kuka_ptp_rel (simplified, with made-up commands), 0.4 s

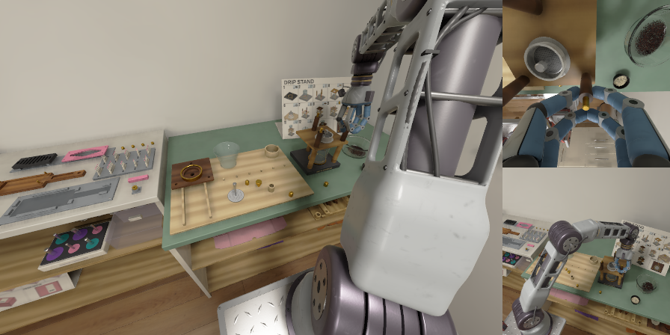R joints 37 31 84 -9 78 56, 730 -365 992, -26 1 -97, -1 -100 -1, 13, tips 19 -15 146, 18 15 146, -18 6 142, -18 -4 142. Torso joints 336. Head -18 43. Camera 315 164 1313, 70 -23 -68, -31 -95 0

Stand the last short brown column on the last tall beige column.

PTP_REL {A1 0.00, A2 -0.03, A3 -0.06, A4 0.00, A5 0.09, A6 -0.02}
GRIP(15.5)
SET_thumb({thumb_x 0.0, thumb_y -20.2, thumb_z 8.9})
SET_index({index_x 0.0, index_y 28.2, index_z 14.1})
SET_middle({middle_x 0.0, middle_y 18.1, middle_z 10.3})
SET_ring({ring_x 0.0, ring_y -18.0, ring_z 10.2})
